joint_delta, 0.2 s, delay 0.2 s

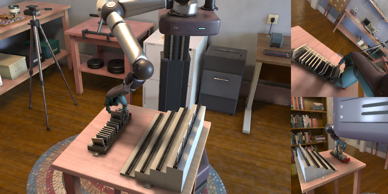R joints 68 103 68 89 52 -96 -41, 458 -282 83, 0 0 -100, -33 -94 0, 29, tips 15 16 124, 15 76 126, 6 45 66, -10 41 59, -22 41 53. Torso joints 879. Base. Camera 1408 -150 720, -86 -1 -51, -2 100 2

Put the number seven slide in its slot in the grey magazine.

R499505499498495501501485t500508499i501493499m500500500r500500500l501499501
